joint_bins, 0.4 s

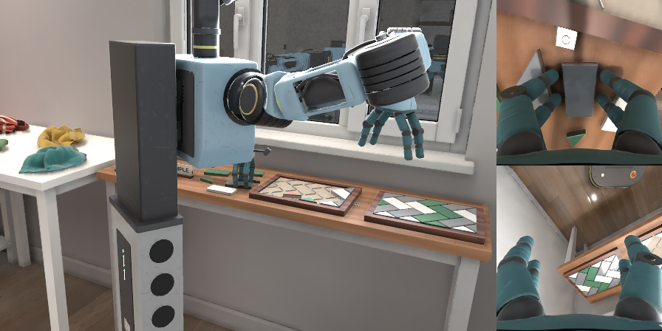R joints -10 106 28 126 113 -95 -48, 353 -312 275, 0 0 -100, 0 100 0, 112, tips 19 -66 131, 19 66 131, -19 66 131, -19 -66 131. L joints 87 76 -116 129 -110 69 -78, 337 276 20, 0 0 -100, -71 -70 0, 52, tips 19 34 131, 19 -34 131, -19 -34 131, -19 34 131. Torso joints 689. Base. Camera -434 -961 506, 52 81 -28, 85 -53 3

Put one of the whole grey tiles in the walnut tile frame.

128 128 128 128 128 128 128 255 128 128 128 128 128 128 128 128 128 128 128 128 127 127 128 127 128 127 129 118 128 128 128 128 128 128 128 128 128 128 128 128 128 128 128 128
